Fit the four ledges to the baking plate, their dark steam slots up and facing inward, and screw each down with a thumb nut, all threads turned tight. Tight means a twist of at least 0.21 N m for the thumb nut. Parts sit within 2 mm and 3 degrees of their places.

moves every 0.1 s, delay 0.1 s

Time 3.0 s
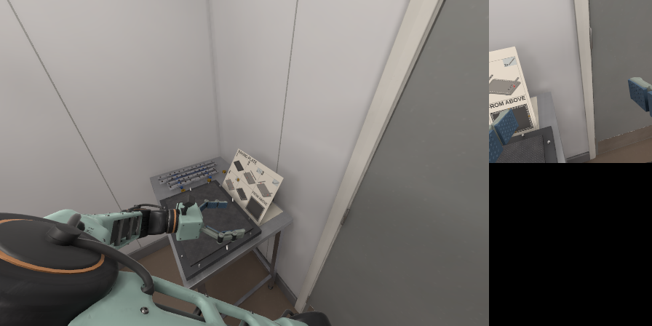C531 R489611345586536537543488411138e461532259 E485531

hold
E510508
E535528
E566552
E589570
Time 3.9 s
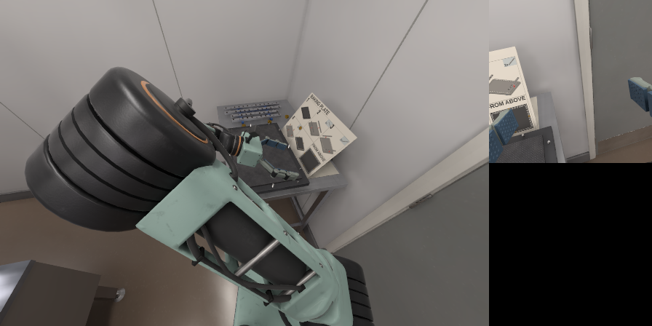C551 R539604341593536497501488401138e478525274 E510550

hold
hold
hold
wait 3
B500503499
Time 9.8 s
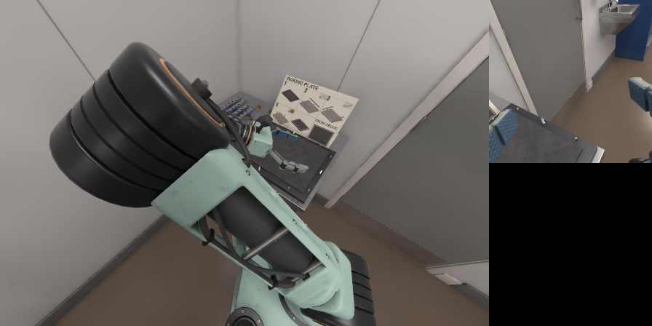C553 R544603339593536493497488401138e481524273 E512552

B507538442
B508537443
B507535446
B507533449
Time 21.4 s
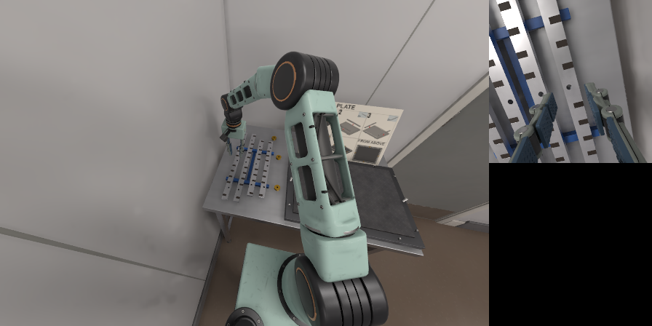C553 R487656388500600500402500522041e524539323 E512552

R501521502
R500526502
R500525501
R500520500500499500500
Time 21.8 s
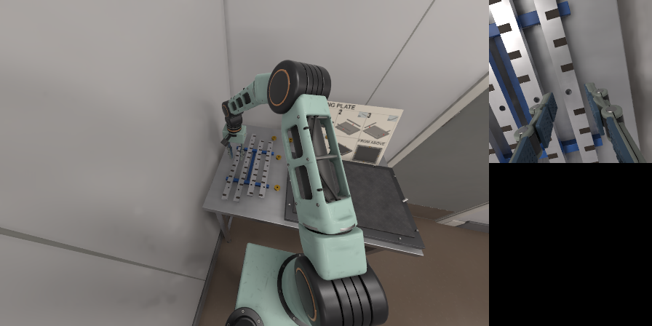C553 R487666388500600500402500522041e523544327 E512552

R500514500
R500506500500500500500
R500502500
hold
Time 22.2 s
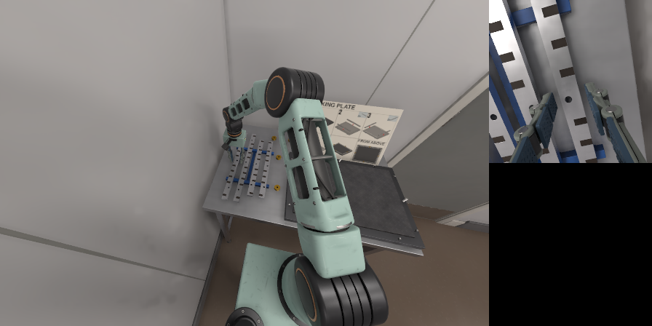C553 R487669388500600500402500521041e522546328 E512552

hold
R500500500500500500460
R500500500500500500460
R500500500500500500460
hold
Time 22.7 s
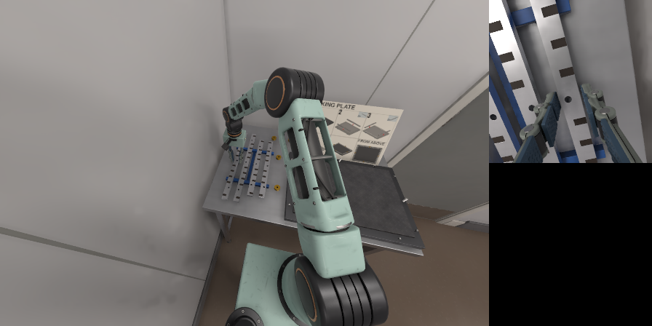C553 R487670388500600500402500521026e522546328 E512552

hold
hold
R500493500
R500483500
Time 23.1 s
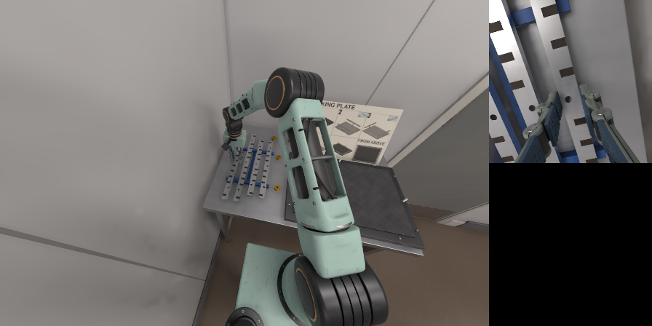C553 R487669388500600499402500521026e522546327 E512552

R502467500500501500500
R506453497501502500500
R516452489501506500500
R531468478500511500500e520467478
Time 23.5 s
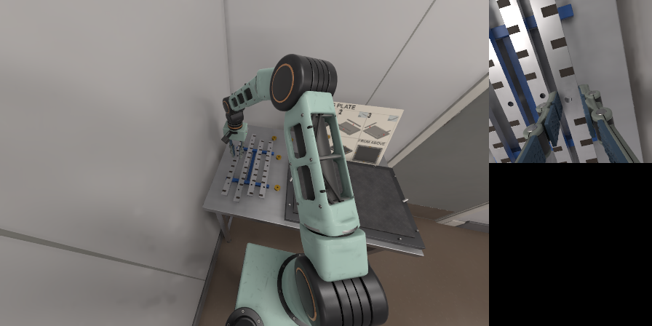C553 R490654386500600500403500525026e525535321 E512552

R542485471500515500500e523472479
R546494469499516500500
R546495469499517500500
R546495469499517500500
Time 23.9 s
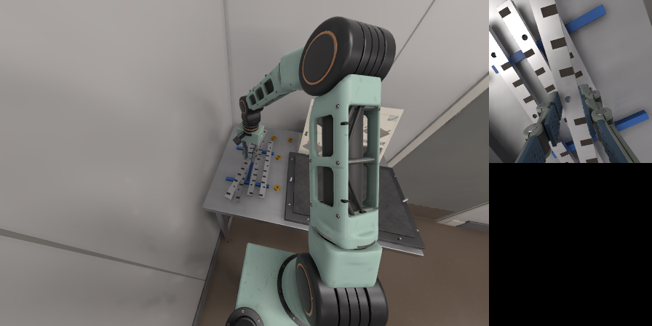C553 R506651375500600501411500545026e532526313 E512552

R546495469499516500500
R545495469499516500500
R545496469499516499500
R545496468499516499500
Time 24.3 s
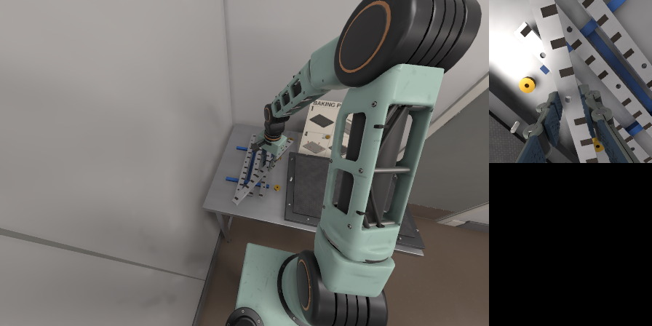C553 R528651360500600501427499569026e541516301 E512552

R546496468499516500500
R545496469499516500500
R546496469499516499500
R544496469500516500500
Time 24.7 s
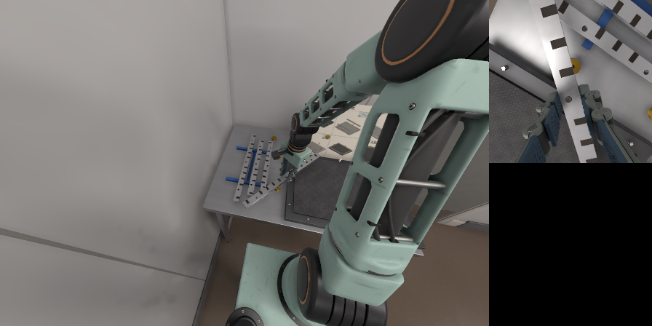C553 R548651346500600500447500585026e546511292 E512552

R544496469500516500500
R545496469500516499500
R545496469499517499500
R545496470499516500500
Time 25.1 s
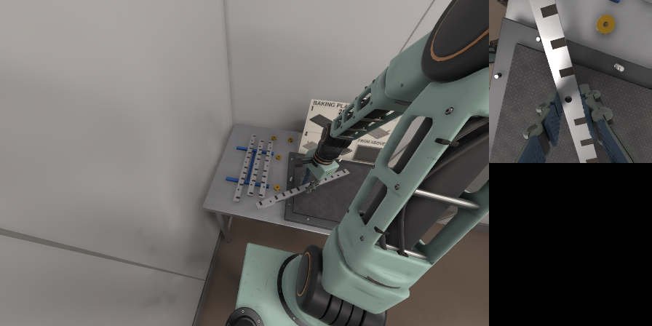C553 R565651335500600501466500594026e550509287 E512552

R546496470500516500500
R545496469500517499500e516499486
R544496468500517499500e516500487
R545497469500516499500
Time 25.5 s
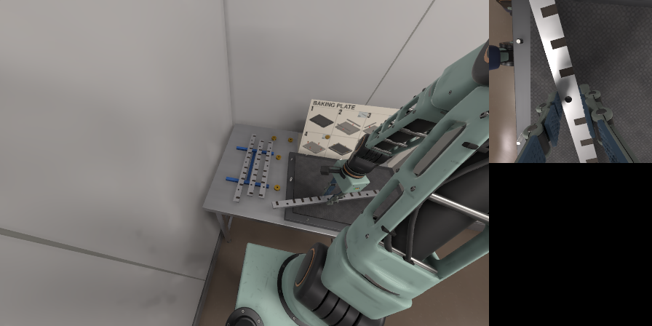C553 R587651320499600500494500600026e559508280 E512552

R544498470500516499500
R541498473499515499500
R534497477499512499500
R524497484500509499500
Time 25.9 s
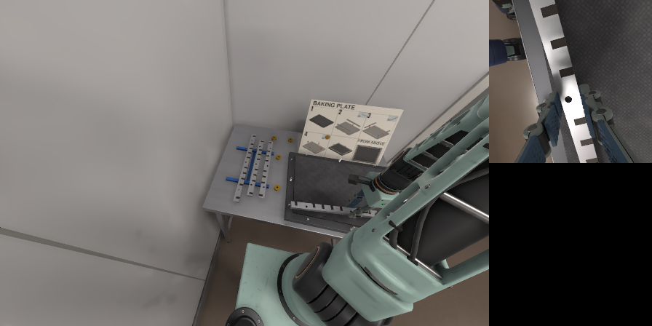C553 R605652308499600500517500599026e566510277 E512552

R514497491500505499500
R506497495
R502496499
hold
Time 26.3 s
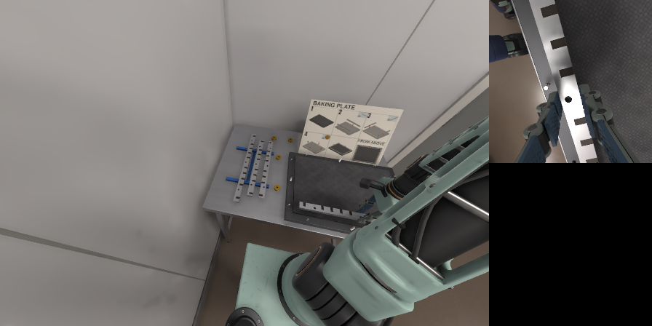C553 R609652305500600500521500598026e567510277 E512552

hold
hold
R496496495
R493497489500501500500
R490498486
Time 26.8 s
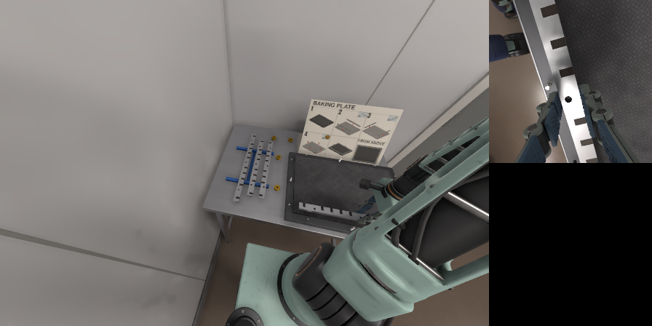C553 R608653303500600500522500598026e566509276 E512552

R490498486500500501500
R493500489
R495501493
R497503497
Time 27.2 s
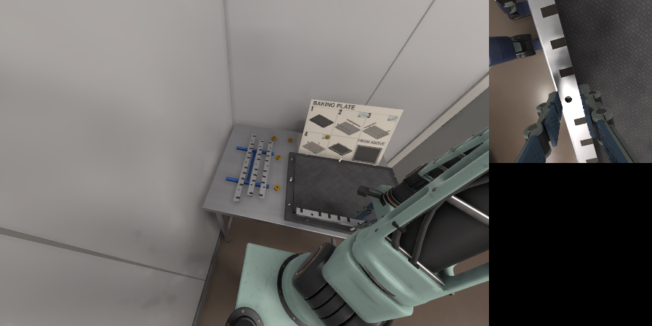C553 R605654299500600500521500598026e566509274 E512552

R499504499
R500505499
R500505499
R499505500
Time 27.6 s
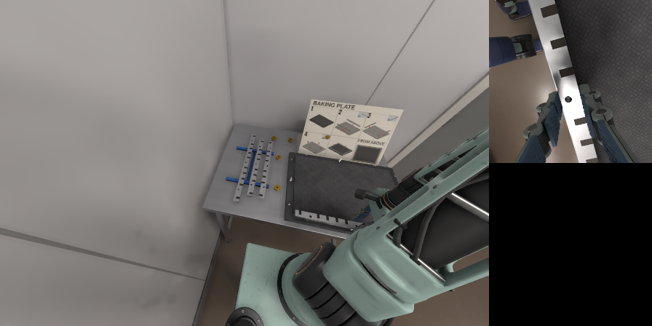C553 R604657298499600500522500598026e568510276 E512552

R499506500
R500507500
R500507500
R500503500
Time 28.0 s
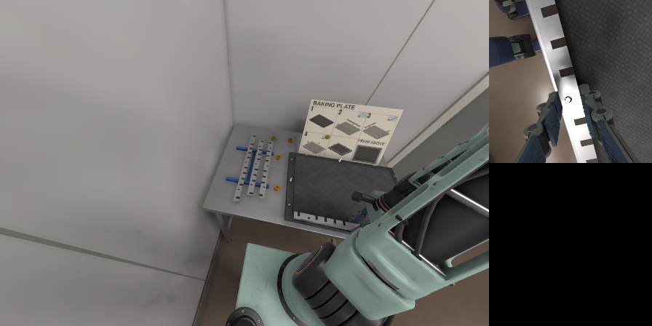C553 R604662298500600500522500598026e572513279 E512552

hold
hold
hold
R500500500500500500516
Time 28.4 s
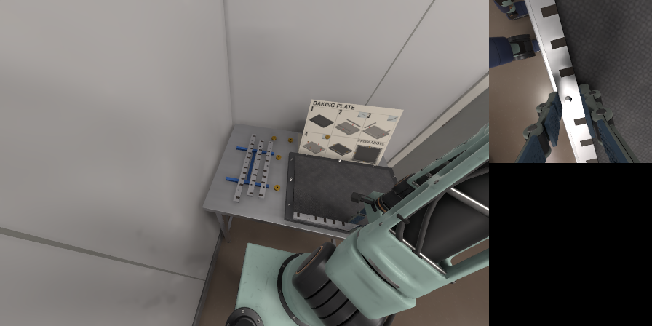C553 R604663298499600500522500598026e573513279 E512552

hold
hold
R499500500500500500500
R499494500
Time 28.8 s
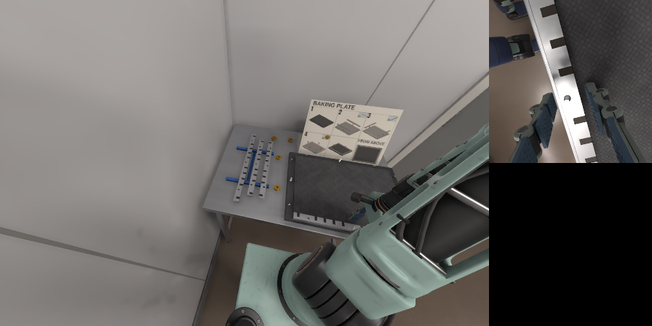C553 R604663298500600500522500598042e573513279 E512552

R499482500
R493473506501497500500
R481472518501491499500
R472479533503485496500
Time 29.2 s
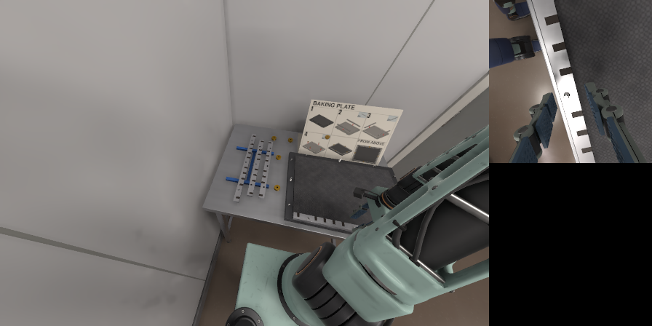C553 R601653302500600501516499599042e564508275 E512552

R468488545506482493500
R468494550509482492500
R470495553511483492500
R470495554513483492500
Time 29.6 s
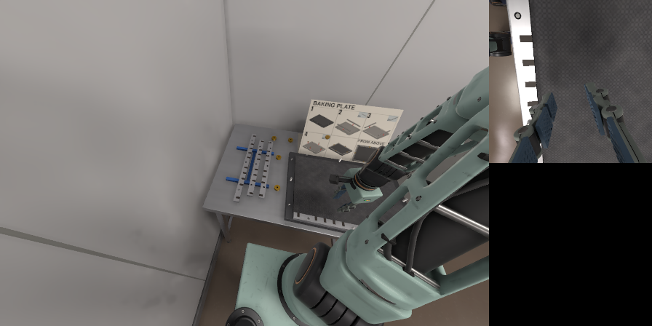C553 R587649323510598514489487599042e553505275 E512552

R469495554514484493500
R467496552513484494500
R465497550512484495500
R462497548511485496500
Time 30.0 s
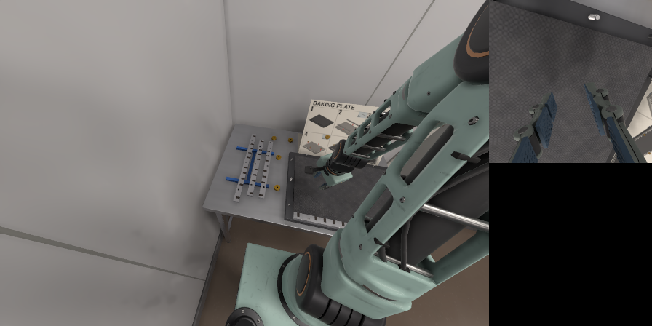C553 R573647346514593535464472589042e547506281 E512552

R459497545509485497500
R455498542506484498500
R452500538502483499500
R448501532497482499500
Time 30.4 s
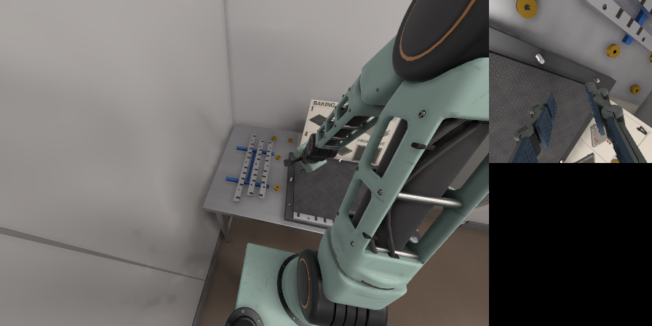C553 R554646364508589545443467575042e540509288 E512552

R444503526492481499500
R442504520487479498500e494511520
R442506516482477498500e496516526
R444506515480477497500e493522534
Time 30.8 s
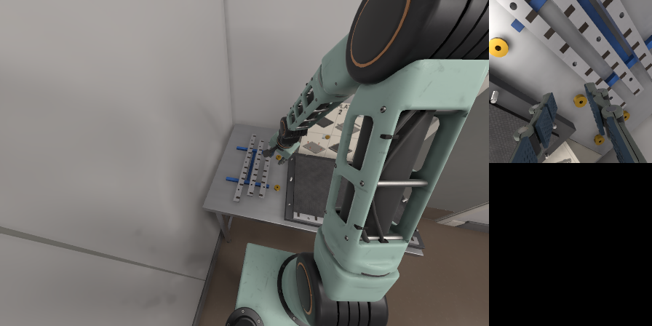C553 R529648374499596528421482559042e536514298 E512552

R441507515479475496500
R447510518482476496500
R455516521488479497500
R468519519494485499500
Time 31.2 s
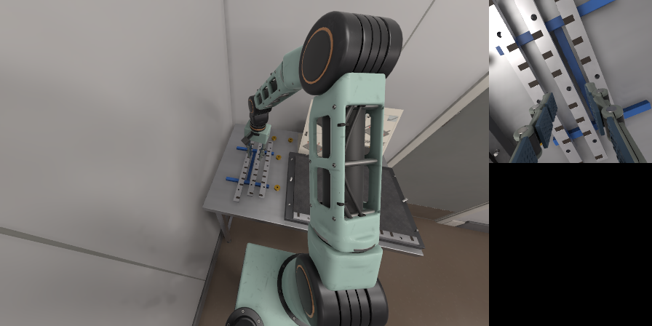C553 R506653381500600502405500531042e529528315 E512552

R479518513498491500500
R491514508501496500500
R496508504
hold
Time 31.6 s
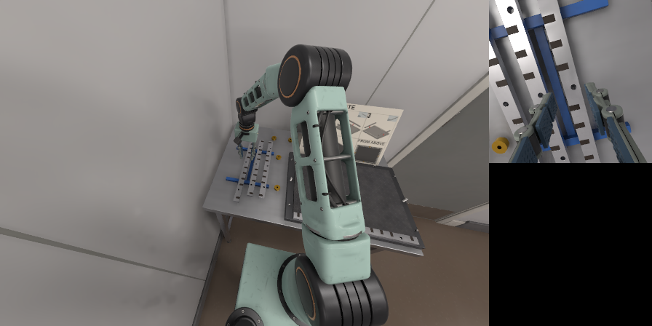C553 R500659385501600499402501522042e526535321 E512552

hold
hold
hold
R501508500500499500500
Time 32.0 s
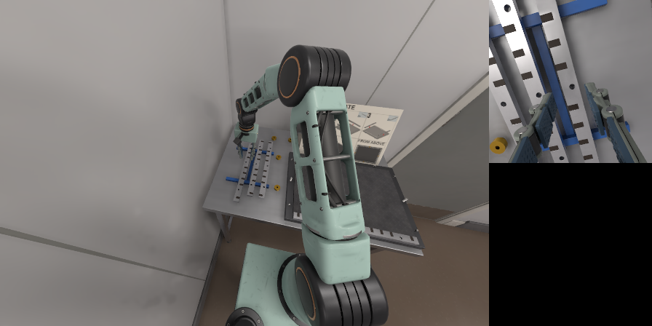C553 R500659385500600500402500522042e526535321 E512552

R501516500
R500520500
R499519500
R500515499
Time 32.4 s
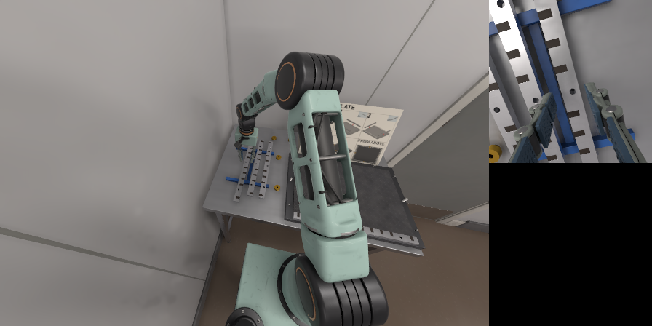C553 R500666385500600500402500521042e525539324 E512552

R500511500
R500506500
hold
hold
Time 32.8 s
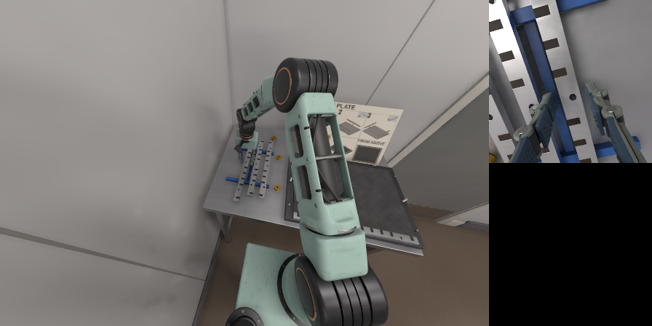C553 R500670385500600500402500521042e525541325 E512552

hold
R500500500500500500460
R500500500500500500460
R500500500500500500460
R500500500500500500465
